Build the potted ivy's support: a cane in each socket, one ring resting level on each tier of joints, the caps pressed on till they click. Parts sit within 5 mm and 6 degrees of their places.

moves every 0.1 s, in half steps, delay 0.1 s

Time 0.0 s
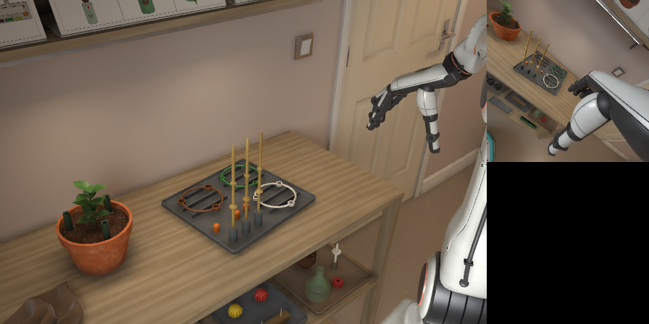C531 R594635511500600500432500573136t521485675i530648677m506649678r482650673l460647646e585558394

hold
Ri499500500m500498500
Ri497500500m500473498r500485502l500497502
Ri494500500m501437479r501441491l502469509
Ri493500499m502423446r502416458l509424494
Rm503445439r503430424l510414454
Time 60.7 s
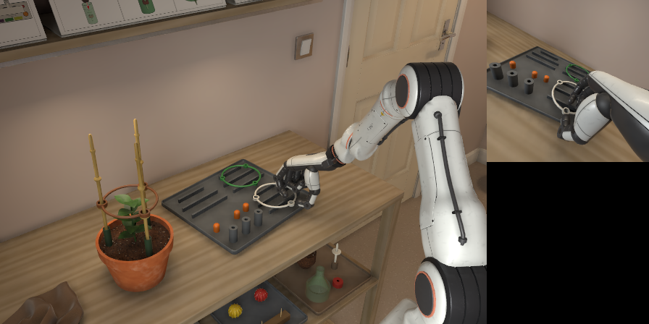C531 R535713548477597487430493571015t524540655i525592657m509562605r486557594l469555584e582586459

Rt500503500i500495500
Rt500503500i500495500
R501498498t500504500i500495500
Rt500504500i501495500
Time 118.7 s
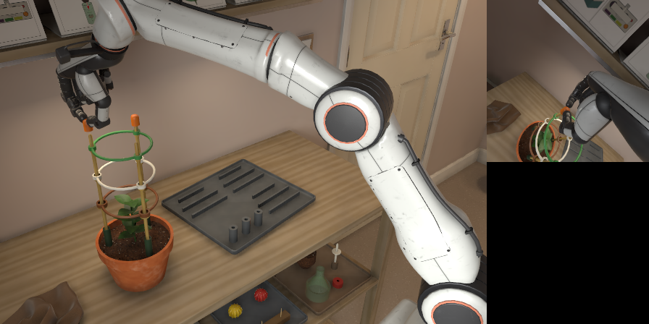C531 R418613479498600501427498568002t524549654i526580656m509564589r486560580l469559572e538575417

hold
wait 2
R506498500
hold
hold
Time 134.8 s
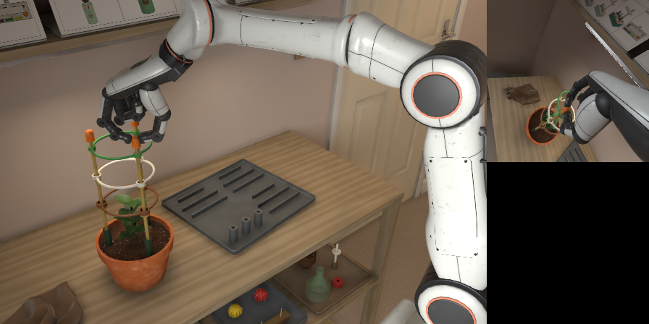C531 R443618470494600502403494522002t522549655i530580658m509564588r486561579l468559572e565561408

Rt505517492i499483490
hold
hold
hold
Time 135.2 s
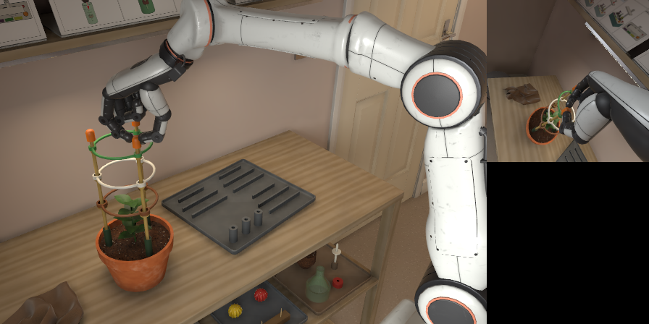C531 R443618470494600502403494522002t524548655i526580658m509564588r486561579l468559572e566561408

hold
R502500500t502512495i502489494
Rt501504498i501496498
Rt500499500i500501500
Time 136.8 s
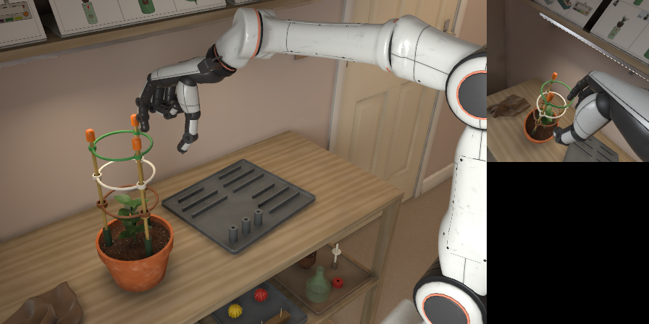C531 R457619480473596491420483558057t523511676i522618677m509562605r486558593l469556584e578558401

R532526519487530516500t499496500
R527532516487530516500t499498500i500501500
R522536513487530516500
R515542511485528514500
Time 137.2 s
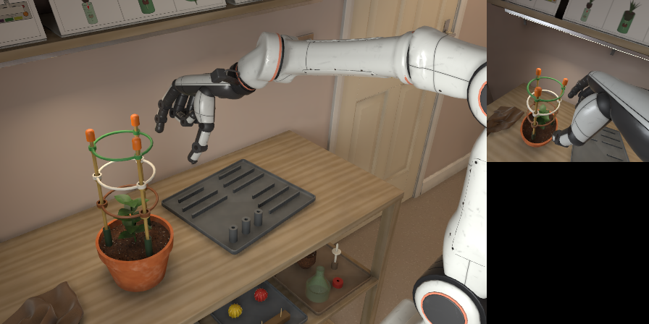C531 R462625484459591490438481576067t521506676i521627678m509562605r486557593l469556584e584558396

R510546508485528514500
R500550502485528516500
R495554495484528516500
R490564492483528515500
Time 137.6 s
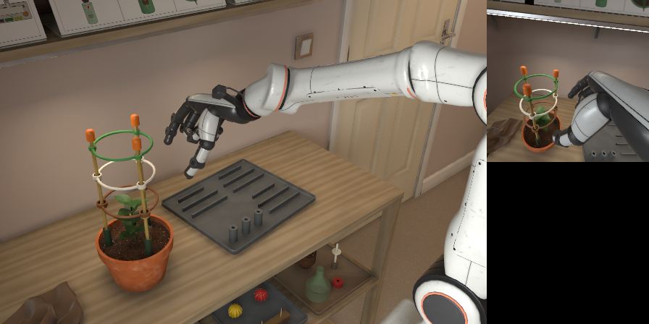C531 R463635485446583489458485589068t521505676i521627678m509562605r486557593l469556584e585558395

R485566489484528512500
R489560488486526512500
R493550489488520509500
R495548489490518509500
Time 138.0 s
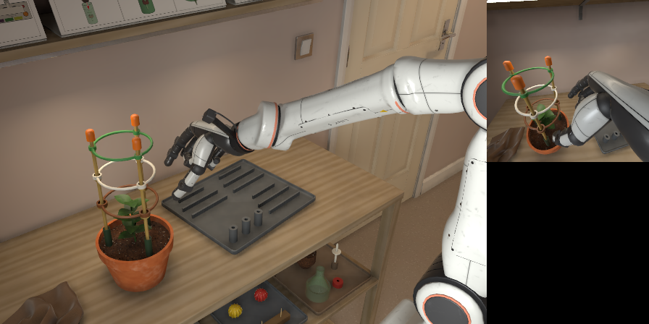C531 R459648483436576491478493597067t521505676i521627678m509562605r486557593l469556584e582558397

R495552489490522509500
R500562484489524507500
R503570479489528507500
R504578474489532507500
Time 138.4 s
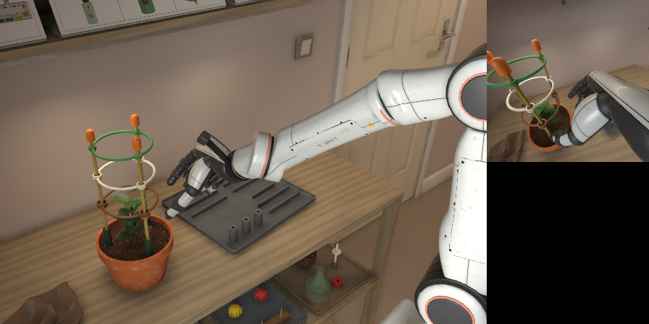C531 R458660480430572496494500600067t521505676i521627678m509562605r486557593l469556584e578558400

R507588471489534507500
R511592468493534506500
R512598464497534503500
R514598464500534502500
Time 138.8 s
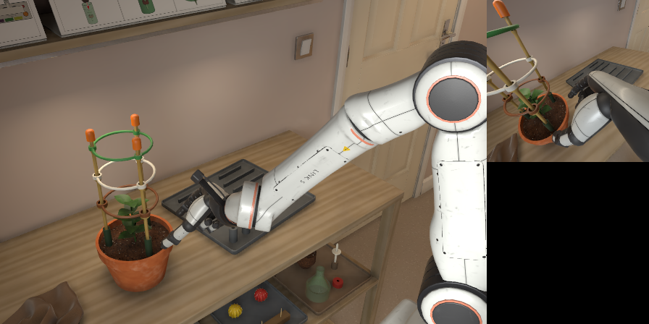C531 R459679475427568510520507598067t521505676i521627678m509562605r486557593l469556584e567560404

R514594464506530499500
R509584469510524498500
R499570478510518498500
R485546491506512499500
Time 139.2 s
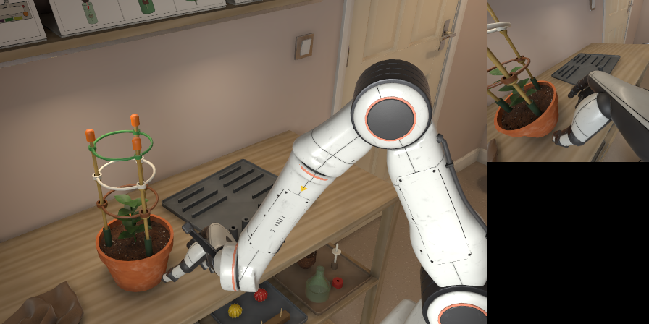C531 R461699468432567528540502592067t521505676i521627678m509562605r486557593l469556584e547568405

R478526503504508499500
R476510510
R480500509
hold
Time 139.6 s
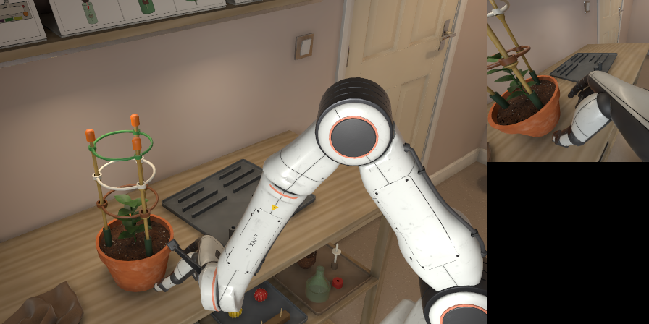C531 R456704469434567534545500589067t521505676i521627678m509562605r486557593l469556584e535574405

R500498502
hold
hold
R493498504
R482500511498500500500
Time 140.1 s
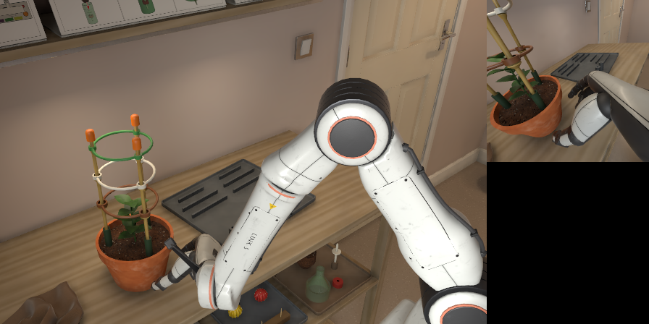C531 R455704470433567533544500590067t521505676i521627678m509562605r486557593l469556584e535575406

R473502515
R469502518499500502500
R475500515
R484498510
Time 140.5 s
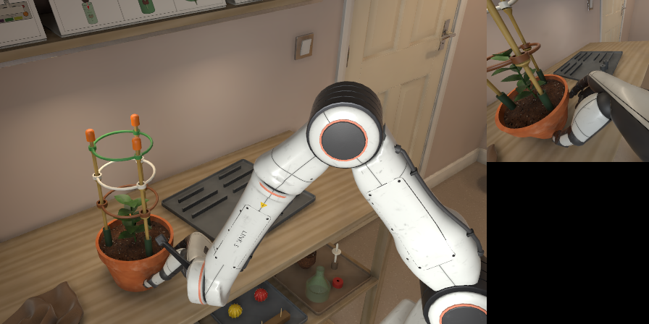C531 R449704473433567533545501590067t521505676i521627678m509562605r486557593l469556584e532577407

R493496504
R497496503
R495498503t502501501
R491498504t503502501
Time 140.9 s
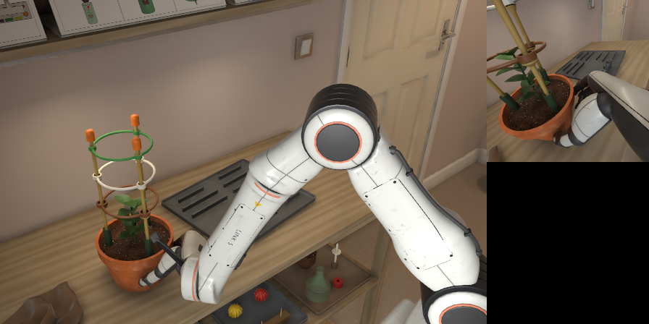C531 R447705474433567532544501590068t519505676i521627678m509562605r486557593l469556584e531578408

R487498507
R482498509t503505500i501497500l501500500
R476496512t504510501i502492501m500500497r500501498l501500498
R472496513t504515501i502485501m500499495r500500496l501501496
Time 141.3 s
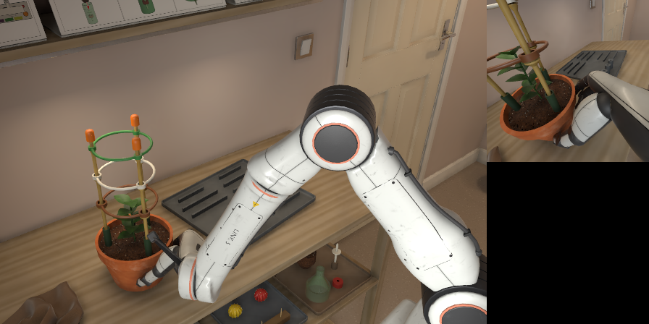C531 R446705475433567532544501590071t518503676i520629678m509562605r486557593l469556584e531579409

R469498516t505515501r500500496
R471496516t505513501i502486501m500500495r500500496l501501496
R467496517i502487501m500500495r500500496l501501497
R463498517t505512501i502488501r500501496l500501497
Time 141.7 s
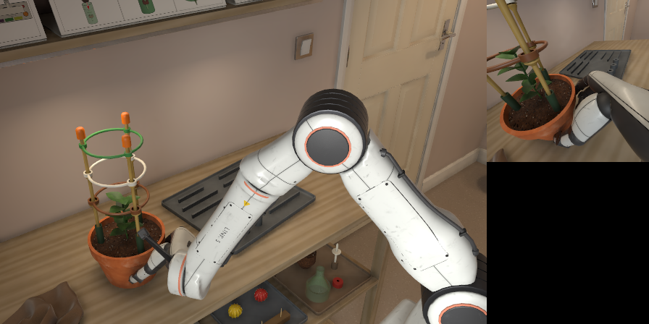C531 R440705478433567532544501590069t518505676i520629678m509561600r486557589l470557580e528581410

R462496520m500500496r500501496l500501497
R460496520t504511501m500500496r499501496l500501497
R460496520m500500496r499501496l500501497
R463498517m500501496r499501497l500501497
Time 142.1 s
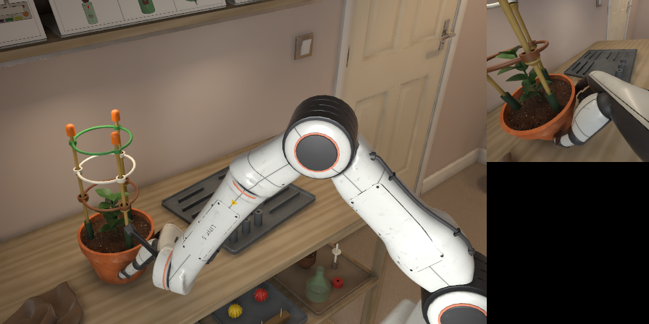C531 R433705481433567532545501590069t518504677i520629678m509561594r486558584l470558576e525584411

R467496517
R468496514t504513501i502487501m500502498r500502498
R472498513
R474498513
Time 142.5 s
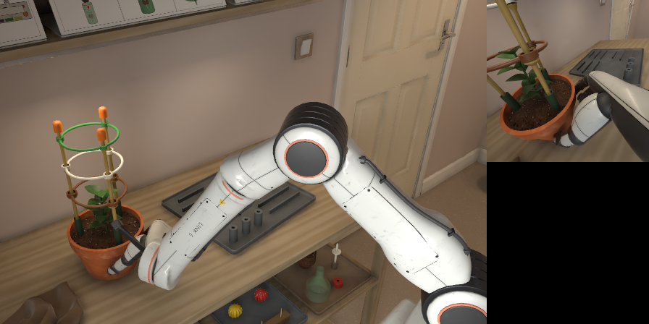C531 R426705485433567532545501590070t519504677i520629678m509563590r486559581l469559573e522587413

R478496512i501486501m500501499r500502499l500500499
R482496509
R485496508t503514501
R487498507
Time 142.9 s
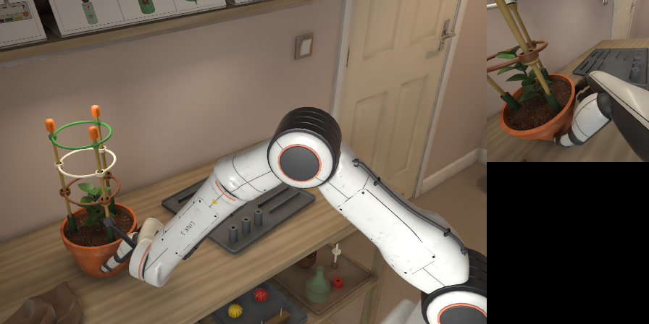C531 R422705487433567532544501590071t519504677i520628678m509564589r486561579l469559572e520590414

R491498504
R493498504t504515501i502485501
Ri502484501
Rt504516500
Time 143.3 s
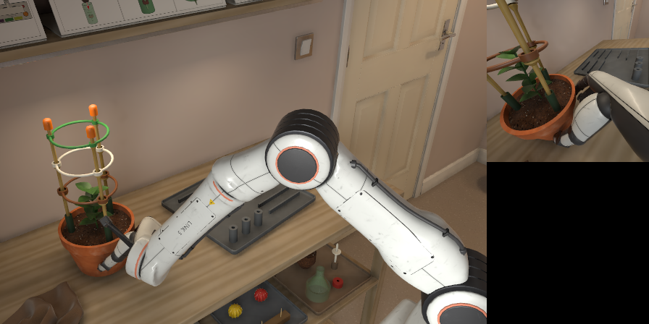C531 R420705487433567532544501590070t518505677i520628678m509564589r486562579l469559572e520591414

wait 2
R511498495t502508501i501492501
R532496486t500500501i500499500
R555490474t500496500i500504500
R575482463t500492499i500509499m500499503r500499502l500499502
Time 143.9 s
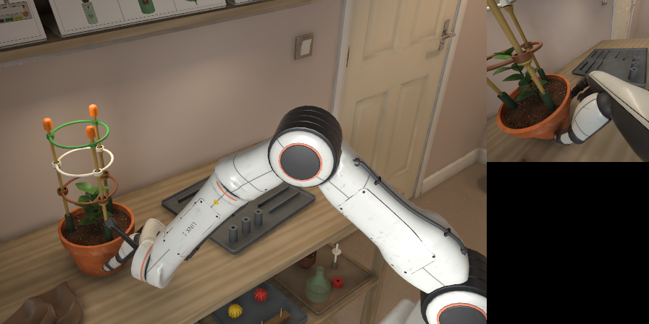C531 R424704485433567533544501590065t519508677i520625678m509564589r486562579l469559572e521589413

R580466455t501489500i500511500m500499508r500500505
R577454454t502490500i501510500m500499508r500499506l501497507
R570446458t502493500m500500509r500495507l501499504
R559450465m500499508r500497508l501498508
